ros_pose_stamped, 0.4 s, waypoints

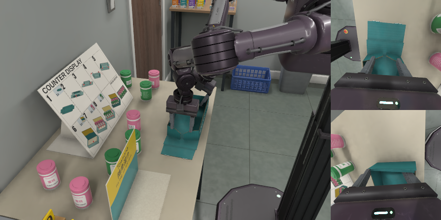R 433 -101 47, 41 -5 -91, -90 12 -41, 90. L 435 139 61, 1 -1 -100, 100 -3 1, 61. Base. Camera 294 966 712, 20 -80 -57, -97 -24 0
right_pose: {position: {x: 0.4329, y: -0.1014, z: 0.0466}, orientation: {x: -0.643, y: 0.736, z: -0.157, w: 0.141}}
right_gripper: {position: 0.0903}
left_pose: {position: {x: 0.4353, y: 0.1389, z: 0.0606}, orientation: {x: 0.718, y: 0.696, z: 0.002, w: 0.007}}
left_gripper: {position: 0.0610}
base: {forward: 0.0000, left: 0.0000, turn_left: 0.000}

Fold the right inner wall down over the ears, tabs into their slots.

right_pose: {position: {x: 0.4338, y: -0.0986, z: 0.0393}, orientation: {x: -0.621, y: 0.753, z: -0.169, w: 0.139}}
right_gripper: {position: 0.0901}
left_pose: {position: {x: 0.4340, y: 0.1402, z: 0.0519}, orientation: {x: 0.717, y: 0.697, z: 0.000, w: 0.001}}
left_gripper: {position: 0.0617}
base: {forward: 0.0002, left: 0.0001, turn_left: 0.001}
